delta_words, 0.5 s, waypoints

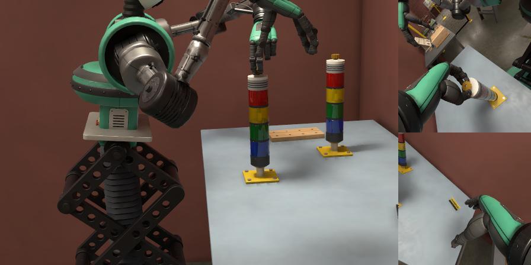R 186 154 1210, 0 100 0, 99 0 14, 96, tips 15 -12 123, 21 106 124, 4 106 125, -13 107 122, -28 104 102. L 158 244 1531, 0 100 0, 18 0 98, 20, tips 16 -30 124, 24 -66 125, 6 -65 125, -10 -42 56, -22 -41 51. Base. Camera 580, -1 27 96, 100 6 0

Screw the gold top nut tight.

R right 0 tipaway 0t500500500i500500500r500500500 L right 1 down 1 near 2 cw 61 close 15t499488497i498508498m500506498r500500500l500499500 B500500500
